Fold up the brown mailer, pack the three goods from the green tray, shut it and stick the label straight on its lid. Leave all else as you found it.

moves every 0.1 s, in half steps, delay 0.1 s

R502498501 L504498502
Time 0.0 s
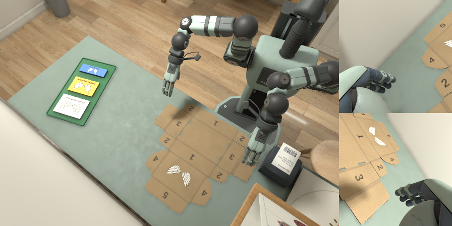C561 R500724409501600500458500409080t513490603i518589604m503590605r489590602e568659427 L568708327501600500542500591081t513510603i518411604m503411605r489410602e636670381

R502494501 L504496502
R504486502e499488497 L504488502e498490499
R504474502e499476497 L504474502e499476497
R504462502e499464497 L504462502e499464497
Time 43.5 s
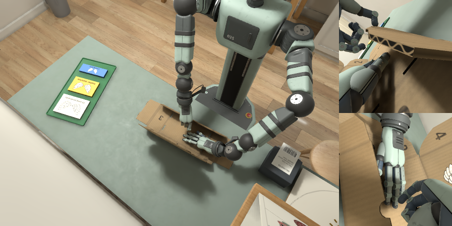C561 R514746373500600509505509401031t510510591i513569591m505537563r492534555e513640438 L530764352478597512582525449025t546413562i523379581m504370584r486378581e612686361

R486516479511500501500 Lr499502503
R488514483509500500500
R492510489t499501500
R494508495502500501500 Li499505505r500501501
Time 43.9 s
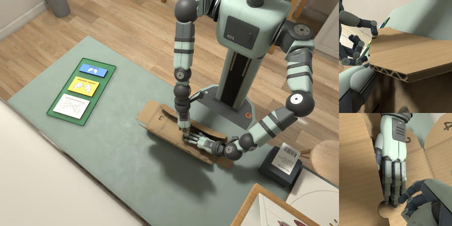C561 R512749370499599517505517402032t512508591i513569591m505537563r492534555e513645435 L530764352478597512582525449025t546413562i523379581m504370585r485378582e612686361

Rt499502499
R496506496 Lr500501501
Rt498502500i500501501 Lr500502502
R498490499t499498504i500505505
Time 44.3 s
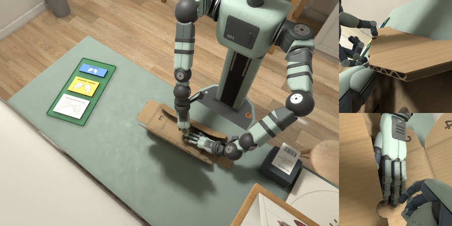C561 R512749370499598518505518402033t513508591i513569591m505537563r492534555e513646434 L530764352478597512582525449025t546413562i522379581m504370585r485378581e612687361

R500472504t498493509i500508509 Lr500503502
R502458510t497490512i500510512
R501454516498500499500t495491509i500507509
R485458539487502496500t495494504i500506504 Lm508531521r500503503
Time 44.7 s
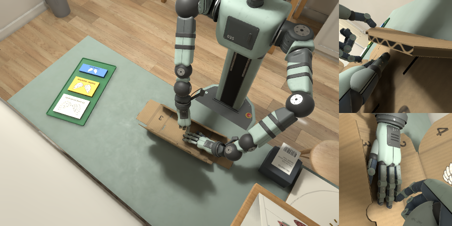C561 R512743371499598517505517402048t513498602i512581603m505537563r492534555e514642437 L530764352477597512582525448025t546413562i523379581m504370585r485379581e612687361

R465464567470504489500t501497501i501507500 Li499505506r500502502
R449472589459504484500t502496500
R443478597453504481500t503496499 Lr501502502
R442482599452506481500t501497499i500502499 Li499504504
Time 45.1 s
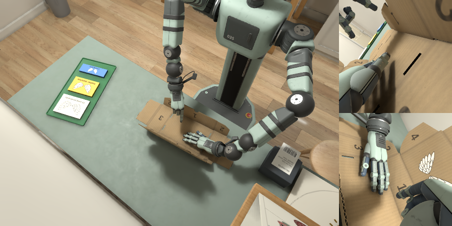C561 R506735385507600494503493400057t512492604i513587605m505537563r492534555e504632451 L530764352477597512582525448025t546413562i523380582m504371585r485379582e612686361

R445484598453506481500 Li499504504r501501502
R463488566469504487500t500499500 Lm508530521
R484496528 Li499505505
R500500500498500499500 Lm508529520r500502503
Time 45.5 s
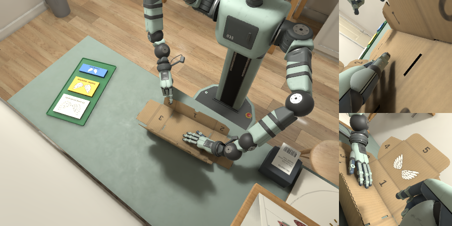C561 R497732402516592466496466406059t513490603i513586605m505537563r492534555e481638475 L530764352478597512582525449024t546413562i522380582m504371586r485379582e612686361

Li499504504r500501502
R501502498
R495528497 Lr500501501
R489560490 Lr500502502
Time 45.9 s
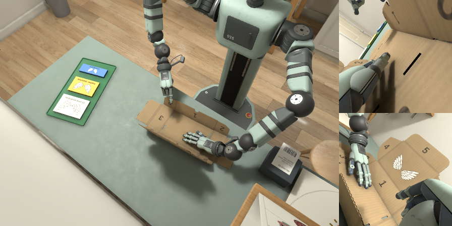C561 R497733401516593466496466406059t513489603i513586605m505537563r492534555e480639476 L530764352477597512582525448025t546413562i522380581m504371585r485378582e612686361

R482564469
R477546448500498500500 Lm508529521r501501501
R481522430 Lm508528521
R492508422
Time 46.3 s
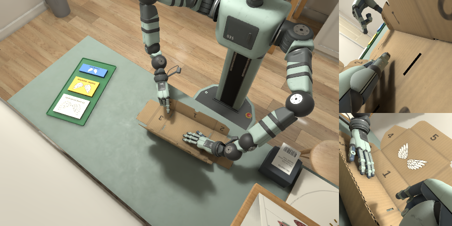C561 R492744394516593466497466406060t513489603i513586605m505537563r492534555e477649468 L530764352477597512582525448025t546413562i522380581m504371585r485378582e612686361

R517502426
R544504437
R566508457t501502501 Lm508528521r500502502
R577512476
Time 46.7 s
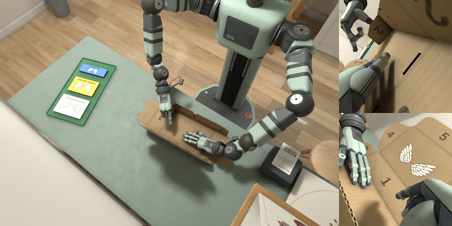C561 R497745379516593466497466406061t511488603i513586605m505537563r492534555e481652457 L530764352477597512582525448025t546413562i522379581m504370585r485378581e612686361

R555510492
Rt504502501 Lm508529521
R476494508
R435484515t503500500
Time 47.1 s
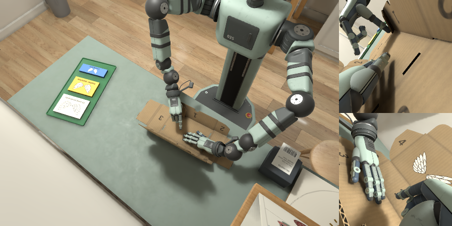C561 R506747377516593466497466406058t512491604i513586605m505537563r492534555e485653451 L530764352477597512582525448025t546413562i522379581m504370585r485378581e612686361

R412474516e467492548
R408464515501502498500t500498500 Li499505506r500502503
R420466505512506493500t499498500
R442478491525510486500t499499500
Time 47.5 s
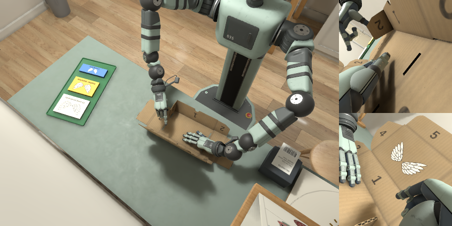C561 R488741380517593467496467406059t514490603i513586605m505537563r492534555e480651460 L530764352478597512582525448025t546413562i522379581m504370585r485378582e612686361

R455486482531512482500t499500500 Li499504505r500501501
R461490480531512482500 Li500504504r501502502
R460490482531514482500
R461492485533514483500 Lm508528520r500501501
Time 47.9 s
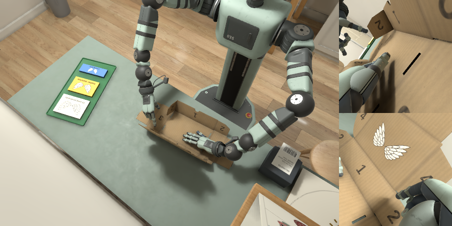C561 R479738378528595486484490402059t513489603i513586605m505537563r492534555e482648459 L530764352477597512582525448025t546413562i522379582m504371585r485378582e612686361

R461492483533512483500 Lm508528520r500502502
R462492481531512482500
R461494483531512482500
R463498484531512482500
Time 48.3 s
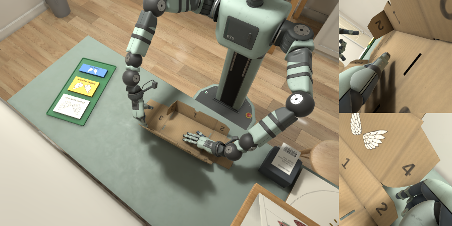C561 R470736375541591505475516404059t513489603i513586605m505537563r492534555e483652454 L530764352477597512582526448024t546413562i522380582m504371586r485379582e612686361

R479526494521508488500
R499558506512504495500 Li499504503m508527519r500501501
R523556529504502497500 Li499504502
R544528551
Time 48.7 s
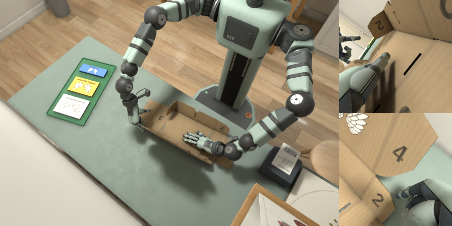C561 R468743375548586515472531409059t513490603i513586605m505537563r492534555e483663448 L530764352477597512582526448025t546413562i522380582m504371585r485379582e612686361

R563508553499500502500 Li499503502
R576504540497498505500i500503499 Li499505503
R576506513491496513500i500504499 Lm508528520
R571512488484496523500 Li500504503
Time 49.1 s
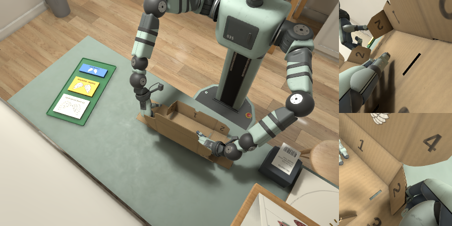C561 R482746384546588513472528408060t513490603i513587604m505537563r492534555e484653453 L530764352478597512582525448025t546413562i522380580m504370585r485378581e612686361

R560516460488496521500i501503499 Lr501502502
R553516442492496512500 Li500503504
R536514451 Lm508529521
R513506478
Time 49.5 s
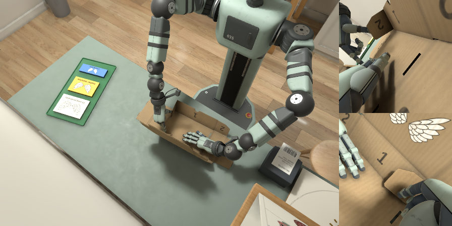C561 R493749375534594507471517406061t513489603i512590603m505537563r492534555e492650446 L530764352478597512582525449025t546413562i522380580m504370584r485378581e612686361

R488496510i501501500 Li500504505r500502503
R472490535 Lr500503503
R462488546 Lm508530522r500503503
R462488546500500500500 Li500504505
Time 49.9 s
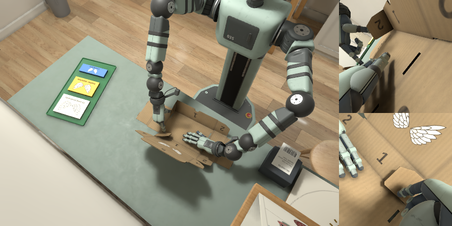C561 R490748378534594507471517406061t513490603i514590603m505537563r492534555e491649447 L530764352478597512582525448025t546413562i522380580m504370584r485378581e612686361

R472492533i500499500 Li500505506r500503503
Ri499499500 Li500504505r500503504
Li500505506r500502503
Lr501503504
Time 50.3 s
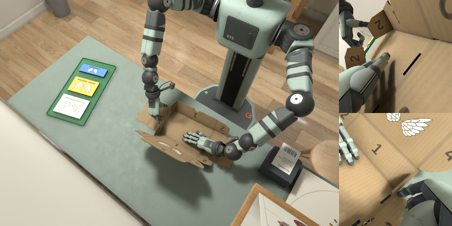C561 R486746384534594507471517406061t513490603i513589604m505537563r492534555e488647452 L530764352477597512582525448025t546413562i522380581m504371585r485378582e612686361

R500500500 Li500504505r501503503
Lr500502503
hold
Lm507530521
R499498502 Lr500502502
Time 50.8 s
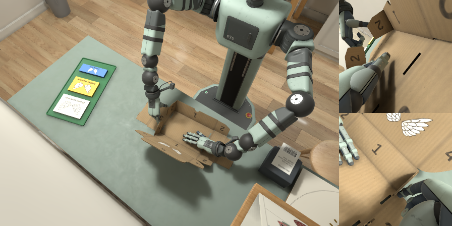C561 R486746383534594507471517406061t513490603i513589603m505537563r492534555e488647452 L530764352477597512582525448025t546413562i522379581m504371585r485378582e612686361

hold
hold
R500502500 Lr500502501
Li500504504r500502502
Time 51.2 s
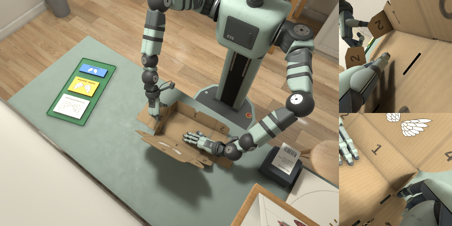C561 R486746384534594507471517406061t513490603i513589603m505537563r492534555e488646452 L530764352477597512582525448025t546413562i522379581m504371585r485378582e612686361

hold
Lr500503503
hold
Lr500502502
Lr501503503
hold
Lr500502503
hold
Lr500503503
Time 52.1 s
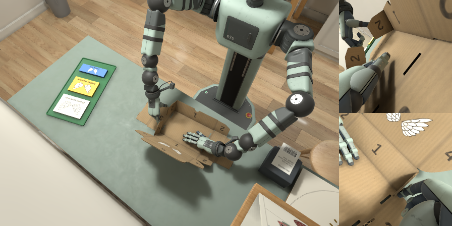C561 R486746384534594507471517406061t513490603i513589603m505537563r492534555e488646452 L530764352477597512582525448025t546413562i522380581m504371585r485379582e612686361

Lr500503503
hold
hold
Lr501502502
hold
hold
Lm507530521r500502503
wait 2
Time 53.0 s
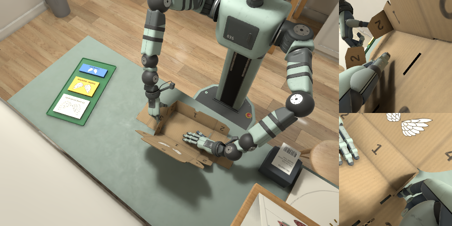C561 R486746384534594507471517406061t513490603i513589603m505537563r492534555e488646452 L530764352477597512582525448025t546413562i522380581m504371585r485378582e612686361

Lr500502502
Lr500501501
hold
Lr500502502
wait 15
R493498505i500498501
R455490527500498500500t500503501i500490499
R420482550497494501500t500507501i500487495
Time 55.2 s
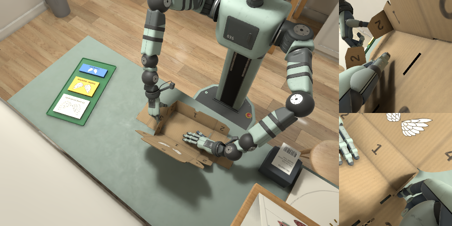C561 R486746384534594507471517406061t513490603i513589604m505537563r492534555e488646452 L530764352477597512582525448025t546413562i522380581m504371585r485378582e612686361

R422484549491478505500t500509499i500487490 Li500504504
R451494532483462507500t500510494i500491488
R472502515480452508500t500511489i500496494
R483504507480450508500t500509489i500498498 Lr501502502
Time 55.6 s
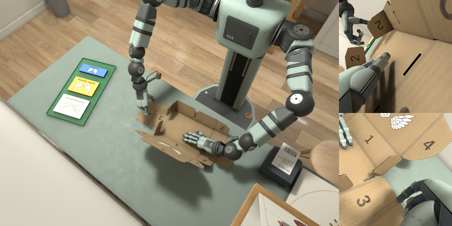C561 R472743393531595505486510402042t513500603i513572595m505537563r492534555e481647461 L530764352477597512582525448025t546413562i522380581m504371585r485378582e612686361

R487504505479450507500t500508500i501493498m500499499r500500499
R488506505478450509500t499498501i500499499r500500501
R488506507478448509500t500501496i500501499
R490504506479448507500t500500495r500500501
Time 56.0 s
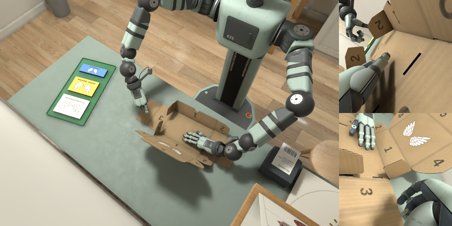C561 R468744394523597500523495403030t513509597i513566592m505536562r492534555e477654463 L530764352477597512582525448025t546413562i522380581m504371585r485379582e612686361

R488506507479450507500t500501495
R488506505479450507500
R488506505479450507500
R488504505480454508500
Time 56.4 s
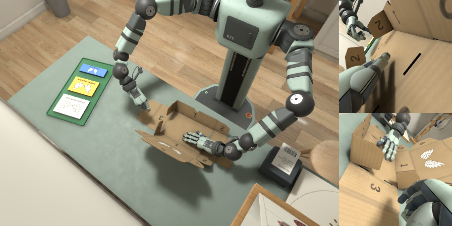C561 R466745396518598492558483421031t513509591i513570592m505536562r492534556e473664463 L530764352477597512582525448025t546413562i522380581m504371585r485379582e612686361

R493504505488472505500
R499502502496490503500 Lr500502502
hold
Lr500502503
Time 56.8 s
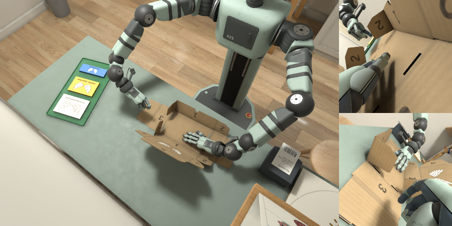C561 R464746396516598487575480437031t513509591i513570592m505536562r492534556e472672462 L530764352477597512582525448025t546413562i522380581m504371585r485379582e612686361

hold
Li500504505
Lr500501501
Lr500503503
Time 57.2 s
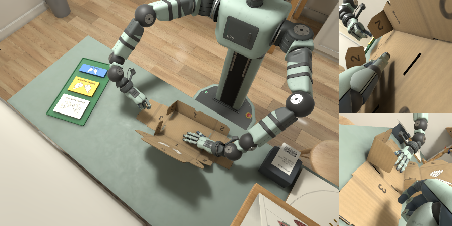C561 R464746396516598487575480437031t513509591i513570592m505536562r492534556e472672462 L530764352477597512582525448025t546413562i522380581m504371585r485378582e612686361

Li500504504r500502502
R503500499 Li500503503
hold
R502500501 Li500503504
hold
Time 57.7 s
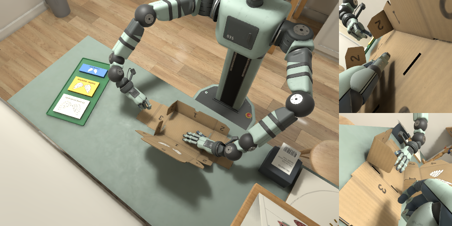C561 R464746396516598487575480437031t513509591i513570592m505536562r492534556e472672462 L530764352477597512582525448025t546413562i522379581m504371585r485378582e612686361

hold
R500516500
R500530500
R500538500
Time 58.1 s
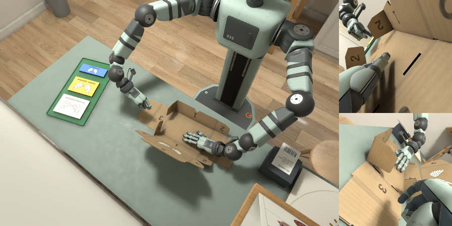C561 R464747396516598487575480437031t513509591i513570592m505536562r492534556e472673462 L530764352477597512582525448025t546413562i522379581m504371585r485378582e612686361

R500536500 Li501503503
R503532499 Li501504504
R505524498 Li501503503
R508514497 Li500503502
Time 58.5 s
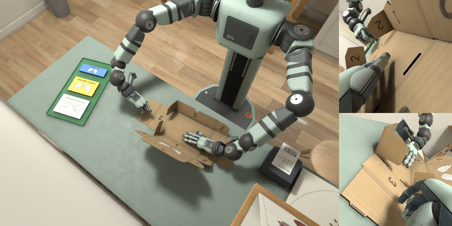C561 R464755396516598487575480437031t513509591i513570592m505536562r492534556e472679461 L530764352477597512582525448025t546413562i523379581m504371585r485378582e612686361

R512506495 Li500503503
R517504493 Li500504503
R517502493 Li500504504
R512502495 Li500505504
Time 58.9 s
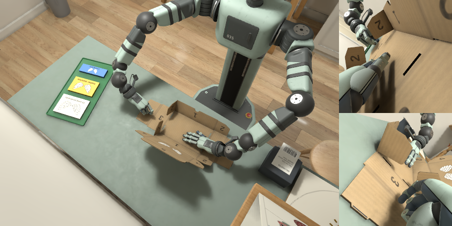C561 R466756395515598487575480437031t513509591i513570592m505536562r492534556e473679460 L530764352477597512582525448025t546413562i522380581m504371585r485378582e612686361

Li500504504r500502501
Rt500501500
hold
Li500504505r500501501
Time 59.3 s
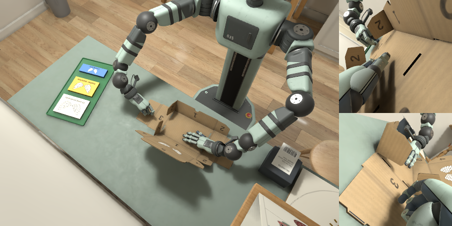C561 R467756394515598487575480437032t513508591i513570592m505536562r492534556e473678459 L530764352477597512582525448025t546413562i522380581m504371585r485379582e612686361

R508502497 Lr500500501
R511502496
hold
R509504495 Lr500502502
Rt500502500
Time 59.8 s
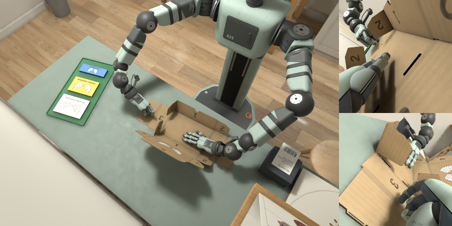C561 R467756394515598487575480437033t513508591i513570592m505536562r492534556e473678459 L530764352477597512582525448025t546413562i522380581m504371585r485378582e612686361

Rt500503500 Li500504505
R508504497499500497500t500503499 Lr501502502
R508500497
R508498497t500504499 Lr501502503
R508496497497498496500 Li500504504
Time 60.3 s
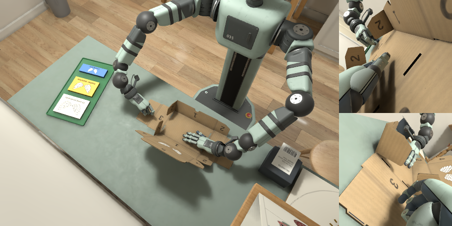C561 R467756394515598487575480437032t512508591i513570592m505536562r492534556e473678459 L530764352477597512582525448025t546413562i523379581m504371585r485379582e612686361

R508494497496498494500 Lr500502502
R509492495495500488500 Lr500502502
R509492495492500485500
R508490497490500484500t500504498
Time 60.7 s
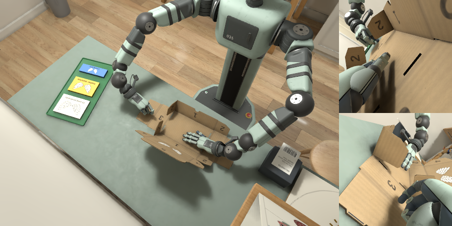C561 R467755394521596484573474437032t512508592i513570592m505536562r492534556e472681461 L530764352477597512582525448025t546413562i523380581m504371585r485379582e613686361

R508488497489500481500
R508486497486498478500 Lr500501502
R508486497485498477500t501505498
R510484494492500485500
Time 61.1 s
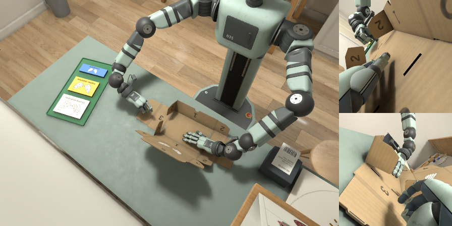C561 R467753395534591476569459441032t512509591i513570592m505536562r492534556e470690465 L530764352477597512582525448025t546413562i523380581m504371585r485378582e613686361

R516480490 Lr500504504
R524474487501500503500 Lr500502501
R530472484505498509500 Li500503504r500504503
R539474479508498515500 Lr500501501
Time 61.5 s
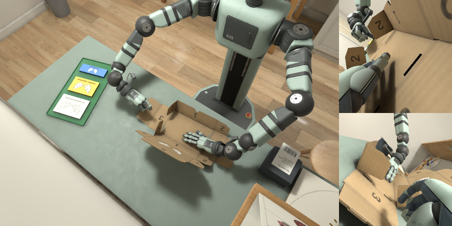C561 R467748394535590474568457441030t513510591i513570592m505536562r492534556e470690467 L530764352477597512582525448024t546413562i523380582m504371586r485379582e613686361

R546478476513498520500t500503499 Lr500501501
R552486472515498523500 Li500504505r500500501
R546496474515500523500t500502499 Li500505505
R508504493510500516500 Li500506506m507529520r500501501
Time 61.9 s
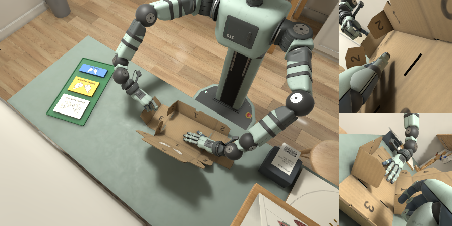C561 R474742390520597483574474438028t513512590i513570592m505536562r492534556e473670460 L530764352477597512582525448024t546413562i522380582m504371586r485378582e613687361

R464512514t499499500 Li500503502r500501500
R446530524t499498500
R452544525t499497501 Li500502502m507528520
R474552516 Lr500502502
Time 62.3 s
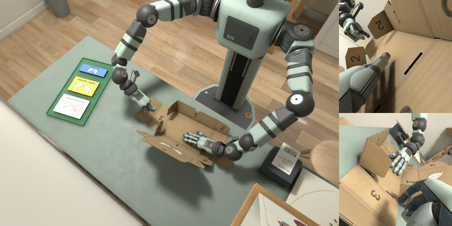C561 R468746392516598486575479437029t513512590i513570592m505536562r492534556e474669459 L530764352477597512582526448024t546413562i523380582m504371586r485379582e613687361

R496552504 Li499502501
R518536491t500499500 Li499502501
R531516482 Li499502501r500502502
R528494485 Li499503500
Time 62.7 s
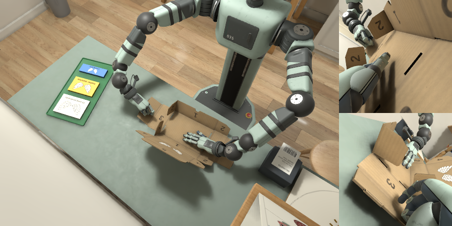C561 R468755393516598486575479437031t512510591i513570592m505536562r492534556e473679459 L530764352477597512582526448024t546413562i523380582m504371586r485379582e613686361

R515478492 Li499502500
R512460493 Li499502500
R518448491 Li500500499m506528520
R530440484 Li500499498
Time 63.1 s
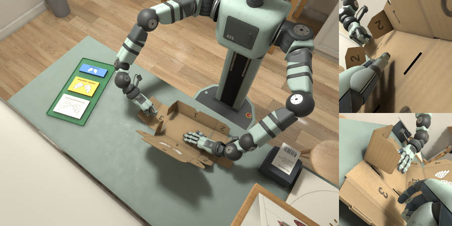C561 R471749390516598486575479437031t512509591i513570592m505536562r492534556e475673457 L530764352477597512582526448025t546413562i522380580m504371585r485379582e613686361

R540438477 Li500502502r499501503
R553438470 Lm506528521
R564444465e524452487 Li500501502r499501502
R570458461t501500500e529462481 Li500501502r499500501
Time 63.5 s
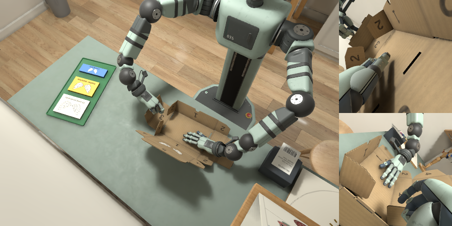C561 R481736384516598486575479437031t512509591i513570592m505536562r492534556e479660455 L530764352477597512582525448025t546413562i522380580m504370584r485378581e613686361

R571472459e533474474 Li500501503r500501502
R571488459 Li500502503r500502502
R568500462
R562510466 Li500502503r500501501
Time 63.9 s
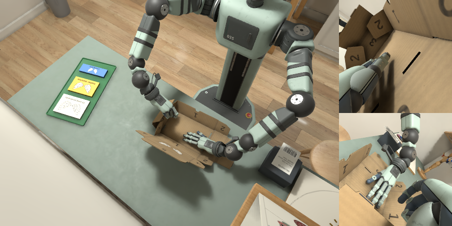C561 R496731375516598486575479437032t513509591i513570592m505536562r492534556e486653450 L530764352477597512582525448026t546413562i522379580m504370584r485377581e613687361

R554520468 Lr500502502
R544522475
R531522482 Li500503504r500503503
R516514490 Lm505529522
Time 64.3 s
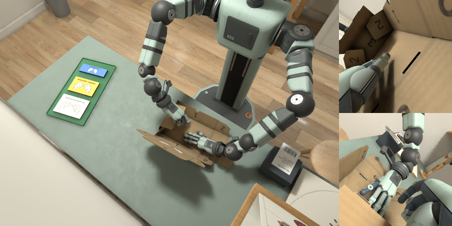C561 R507734368516598486575479437031t513509591i513570592m505536562r492534556e491654444 L531764352478597512582525448026t546413562i522378580m504370584r485377581e613687361

R506506496t500501500 Li500504504
Lr500503504
R499502502501500498500
Lm506529522
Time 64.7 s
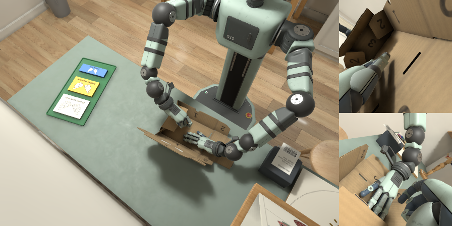C561 R508735368516598486575479437031t513509591i513570592m505536562r492534556e492655443 L530764352477597512582525448025t546413562i522379580m504370584r485378581e613687361

Li501503504
Rt500499500 Lr500502502
Rt500496503i500505502m500501504 Li501504504
Rt501486508i500518504m499511521r500499511 Li501503504
Rt501474508i503532501m498540534r498520535 Lm505529521r500503503
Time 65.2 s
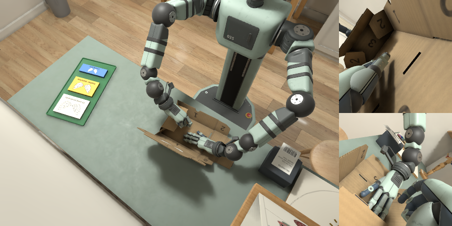C561 R508735368516598487575479437032t513509591i513571592m505536563r492534556e492656443 L530764352477597512582525448025t546413562i522379581m504370585r485378581e613687361

Rt500465499i505531497m498566525r497553539 Li500504504
Rt498467491m499564507r496576518 Li500506506m505530521r501503503
Ri503510496r500559498 Lm506530521
Rt501489490r501530490 Li501504504
